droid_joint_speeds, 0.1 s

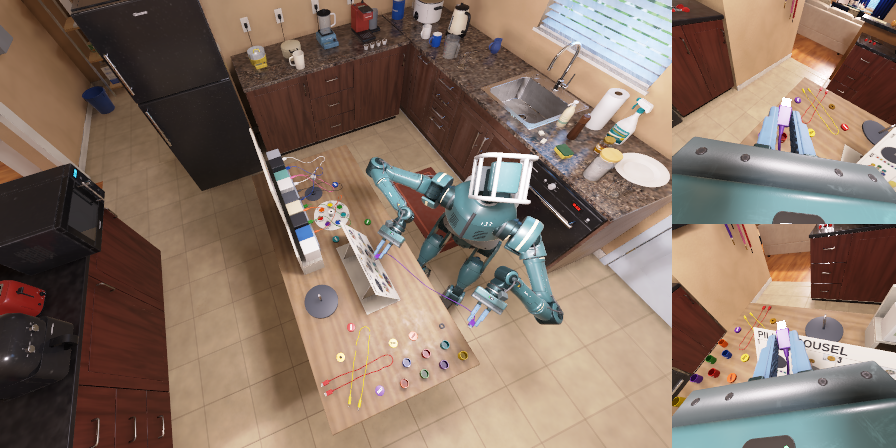R joints 128 60 -111 130 49 -68 80, 517 -221 352, 90 0 -43, 0 -100 1, 17. L joints 62 45 -34 129 35 -96 49, 517 220 356, 90 -1 -43, -1 -100 0, 17. Torso joints 389. Base. Camera 1005 79 1508, -36 -40 -84, -66 75 -8

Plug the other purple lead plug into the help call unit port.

[0.00, 0.00, 0.00, 0.00, 0.00, 0.00, 0.00, 1.00, 0.00, 0.00, 0.00, 0.00, 0.00, 0.00, 0.00, 1.00, 0.000, 0.000, 0.000, 0.00]
